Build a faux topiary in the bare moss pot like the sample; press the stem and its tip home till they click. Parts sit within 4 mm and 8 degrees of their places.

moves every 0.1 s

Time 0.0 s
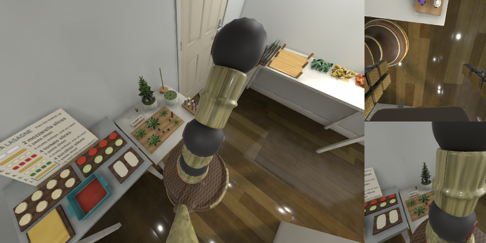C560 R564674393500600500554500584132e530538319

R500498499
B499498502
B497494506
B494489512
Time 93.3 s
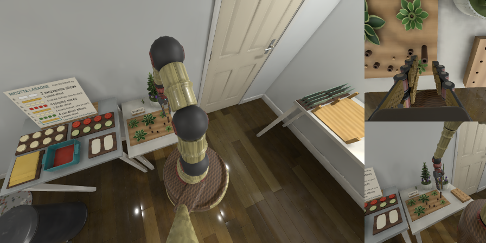C560 R469708393508598479594499533027e489559345

R499512496
R500506497
R500501498
hold
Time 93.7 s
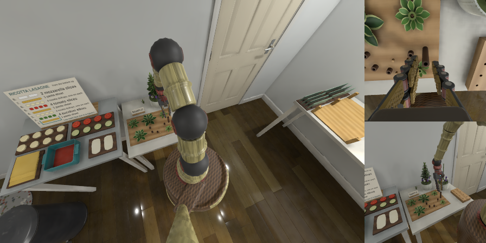C560 R469711393508598479594500533027e488561347

hold
R501502499
R501507500
R501512500
R501514500501500500497
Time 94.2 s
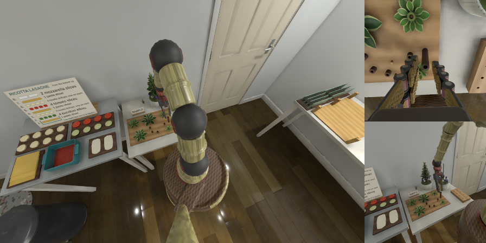C560 R469715393508598479594500533027e487563349

R501511499
R500505498
R500501498
hold
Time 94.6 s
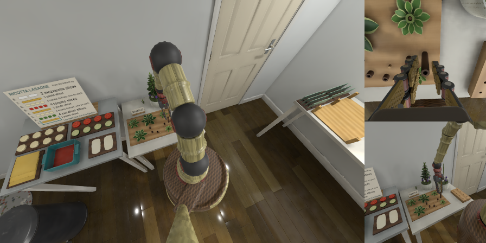C560 R469718393508598480594499533024e487565350

hold
R500498499500500500489
hold
hold
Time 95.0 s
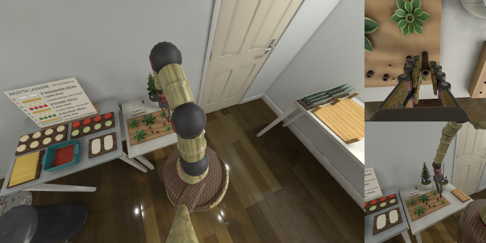C560 R469718393508598480594499534017e486565350

R500498499500500500493
hold
hold
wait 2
R501494499
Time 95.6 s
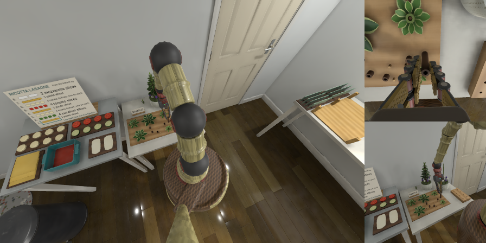C560 R469718393508598480594500534016e486565351

R501488499
R501479502
R502471505500501500500
R505462512
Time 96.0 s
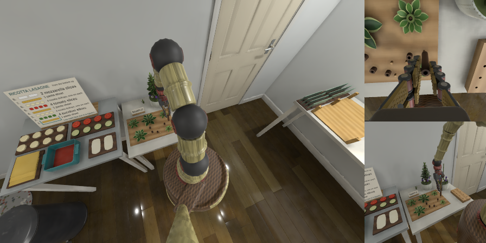C560 R470711394507598480594500533016e488560347

R507456518500501500500
R508453523499502500500
R509451525499502500500
R509452526500503500500
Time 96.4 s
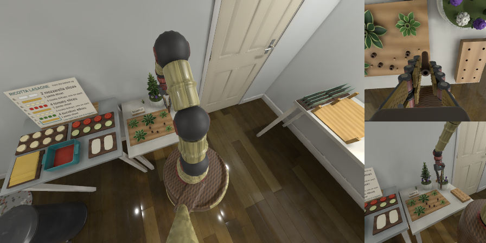C560 R473691404506598479595500531016e493554344

R510452527500503499500
R510452527500504499500
R510453528500504500500
R510453529500504500500
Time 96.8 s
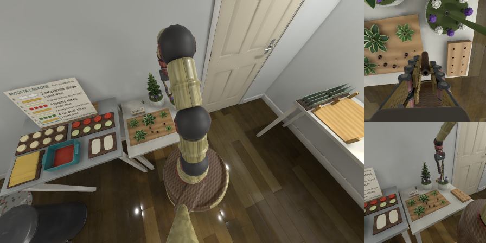C560 R477671416505598479597500525016e497550343

R510453529500504500500
R510453528500504500500
R510454528500504499500
R509457526500503499500
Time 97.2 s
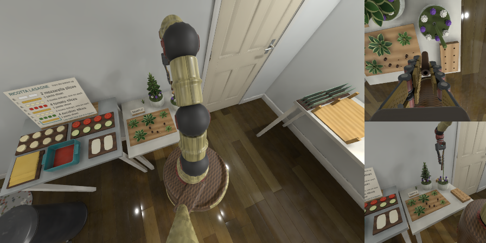C560 R481651429504598479598500519016e500550346

R508462523500502500500
R507470518500502500500
R505478513500502500500
R503486507
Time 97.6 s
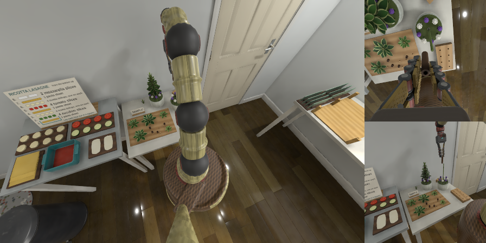C560 R484638438503598478599500516016e501553351

R501492503
hold
hold
hold
hold
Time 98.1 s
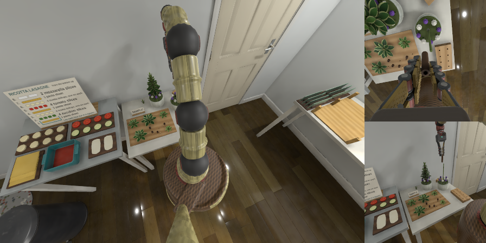C560 R484636439504598478599500516016e501553351

R505498499
R509499499
R511503499501501500500
R510507499
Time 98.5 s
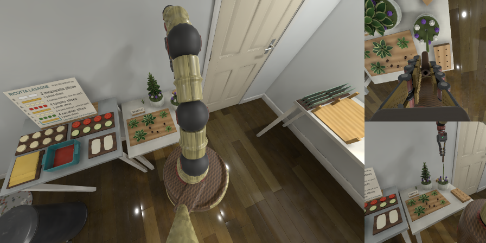C560 R487637439503598479599500516016e502553351

R506508499500500500500
R502508499
R500510499
R500514498
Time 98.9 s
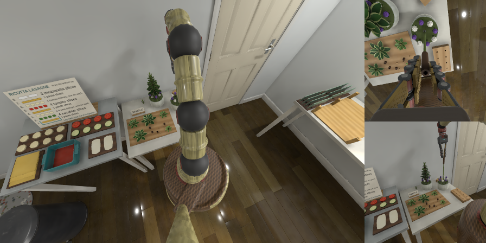C560 R489642440503598479599500516016e502554352

R501521498
R501530498
R500539498
R500545499
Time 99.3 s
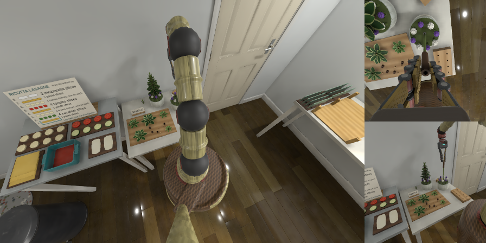C560 R489655440503598478599500516016e502557355

R500547499
R501547499
R501547499
R501547499
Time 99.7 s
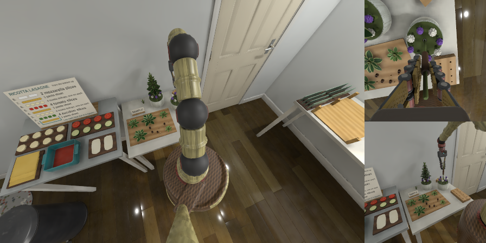C560 R489677440503598478599500516016e501564361

R500545499
R500541499
R500532499
R501523499
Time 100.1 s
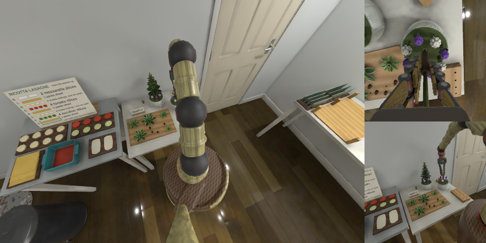C560 R489695439503597478599500516016e500572366

R501513499
R501506499
hold
hold
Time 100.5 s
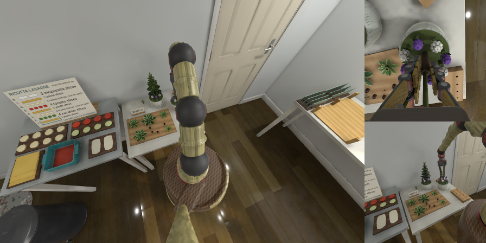C560 R489699440503598478599500516016e500574367

R500498499500500500510
R500498499501500500509
hold
hold
hold
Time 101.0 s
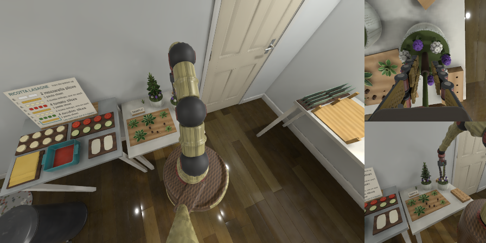C560 R489700440503598479599500516025e500574367

hold
hold
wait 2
R501494499
R501488499
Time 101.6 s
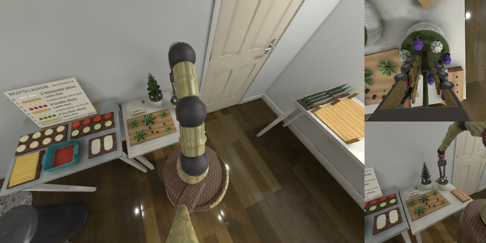C560 R489699439503598479599500516025e500573366

R500479498
R500470498
R500459498
R500451499
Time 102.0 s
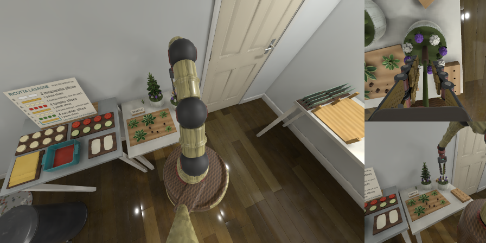C560 R489687439503598480599500516025e501567362

R500446498
R501446498499500500500
R501450499
R500459499
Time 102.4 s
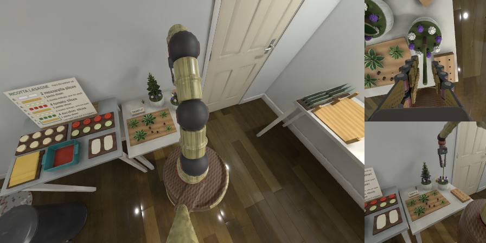C560 R489665440503598479599500516025e502559357

R500469498
R499478496500500500540
R497489490500499500540
R494499483499497500540
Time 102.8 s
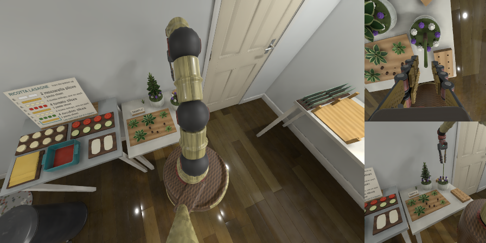C560 R488656438503598479599500516025e502556353

R490509475499496499540
R487516469500495499540
R484526461499493500540
R484528459499492500540
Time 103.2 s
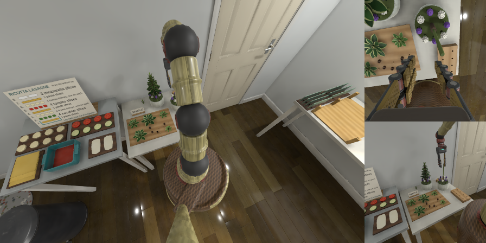C560 R482663426506598479597499524042e499552346

R483530459499490500540
R481532461499489500540
R477533463499487500540
R473534467499486500540
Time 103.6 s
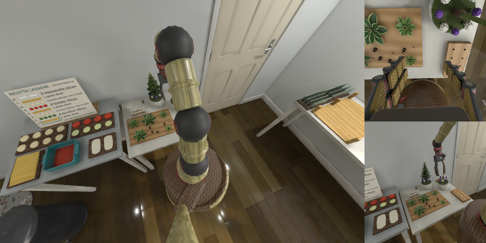C560 R474678409510597479592499540078e494551341

R470534472499485500535
R467535476499485500500
R463534481499485500500
R461534485499486500500
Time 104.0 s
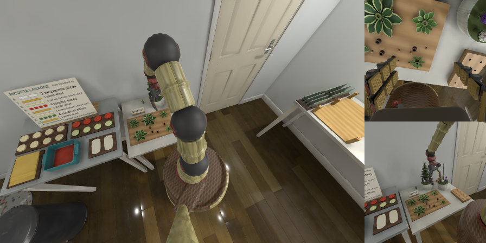C560 R460693399516597480580499560112e483556343

R459532491500489500500
R458532495500490501500
R457532497500491501500
R458532498500493501500
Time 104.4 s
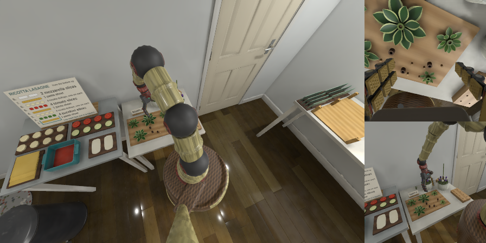C560 R442708397520596482569499572112e470567347

R462531498500495501500
R468529498500496501500
R476524499
R484518499501499501500
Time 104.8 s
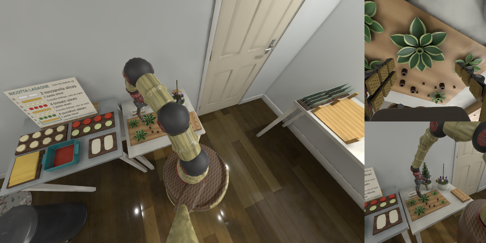C560 R428722396521596483565500576112e459579350

R493511500
R498505500
R500501499
Re494502506
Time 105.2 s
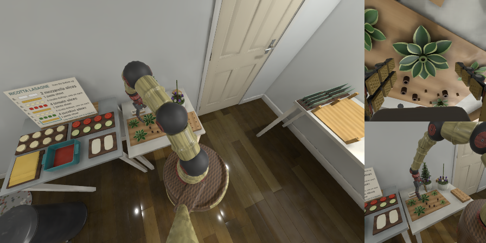C560 R426725396521596483564499577113e457582351

hold
hold
R500501499500499500500
R501504498
